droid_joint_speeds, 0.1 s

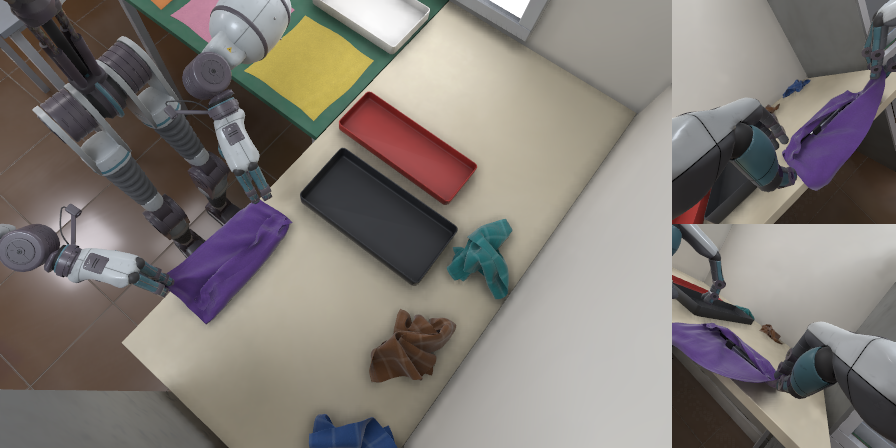R joints -34 50 -11 131 -35 -17 67, 361 -229 74, 49 20 -85, 79 31 53, 0, tips 21 49 154, 31 63 155, 7 58 153. L joints 24 53 -76 138 -24 -65 73, 360 57 87, 29 -11 -95, -89 32 -32, 45, tips 21 -25 153, 30 -91 154, 6 -91 155. Torso joints 570. Base. Camera 784 -165 1047, -21 27 -94, 78 63 0

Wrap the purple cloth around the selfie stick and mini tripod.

[0.01, 0.00, 0.00, 0.00, 0.01, 0.00, 0.00, 1.00, 0.000, 0.000, 0.000, 0.000, 0.000, 0.000, 0.000, 0.000, 0.000, 0.01, 0.00, 0.00, 0.00, 0.01, 0.00, 0.00, 0.62, 0.000, 0.000, 0.000, 0.000, 0.000, 0.000, 0.000, 0.000, 0.000, -0.001, 0.000, 0.000, 0.00]
